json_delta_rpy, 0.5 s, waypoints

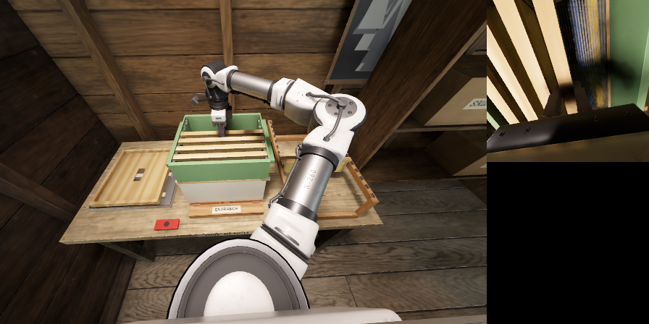R 769 53 313, 0 0 -100, 100 0 0, 24. Base. Camera 248 -4 733, 65 -4 -76, -5 -100 0

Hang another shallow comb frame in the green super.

{"arm": {"position": {"x": 0.0, "y": -1.0, "z": 26.8}, "rotation": {"roll": 0.0, "pitch": -0.3, "yaw": -0.3}, "grip": 0.29}, "base": {"forward": -0.1, "left": -0.6, "turn_left": 0.0}}
